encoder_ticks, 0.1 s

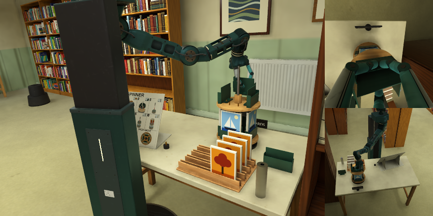R joints 62 59 51 29 -105 85, 381 -528 1019, -8 -28 -96, -78 -58 23, 15, tips 0 -11 149, 10 6 150, -21 12 154. Torso joints 705. Base. Camera -884 -548 1333, 88 34 -32, 33 -94 -8
2758,2724,2630,2375,858,3012,15,0,-11,149,10,6,150,-21,12,154,705,0,0,2048

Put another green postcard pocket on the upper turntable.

2753,2731,2615,2365,857,3007,0,0,-4,145,-3,-1,142,4,-2,141,706,0,0,2048
